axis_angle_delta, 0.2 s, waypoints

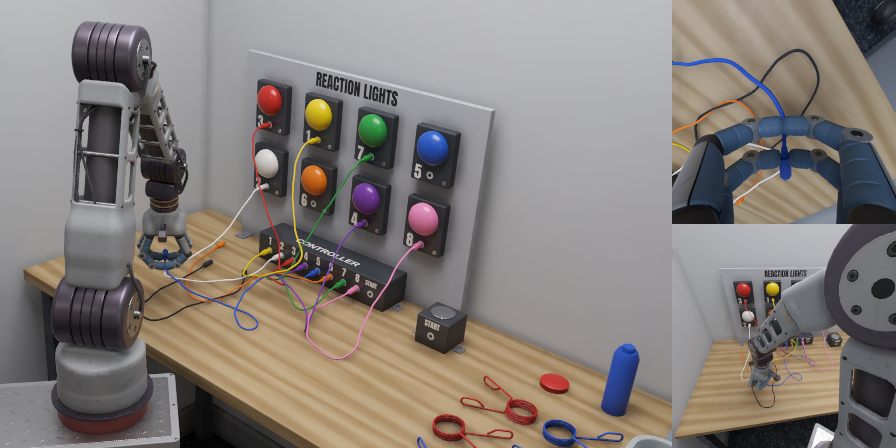R 691 -122 95, 12 -1 -99, 6 100 0, 0, tips 18 -5 129, 18 6 129, -18 11 128, -18 -10 128. Base. Camera -925 -73 893, 89 -24 -39, -23 -97 8

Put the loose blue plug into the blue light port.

position: -3.1 -3.4 2.5; rotation: -0.06 -0.14 -0.99 4.6; thumb: 0.0 1.8 -1.6; index: 0.0 -2.9 -2.5; middle: 0.0 -2.9 -2.3; ring: 0.0 2.9 -2.2
base: 0.0 0.0 0.0
